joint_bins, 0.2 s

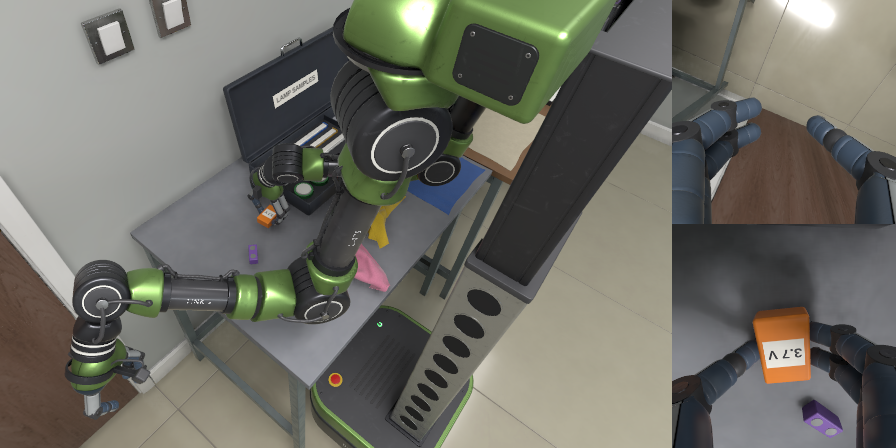R joints -42 7 87 -25 -61 -139, 470 76 833, 0 1 -100, -99 -11 0, 34, tips 0 -26 145, 12 26 146, -12 26 146. L joints 53 6 109 -33 -91 -131, 303 609 959, 0 0 -100, -34 94 0, 37, tips 0 28 146, 12 -26 147, -12 -26 147. Torso joints 698. Base. Camera -123 614 1761, 36 -52 -77, -78 -62 5

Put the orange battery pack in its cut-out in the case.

128 129 137 130 117 124 39 128 128 128 128 128 128 128 128 128 128 128 128 128 128 128 75 128 128 128 128 128 128 128 128 128 128 128 128 128
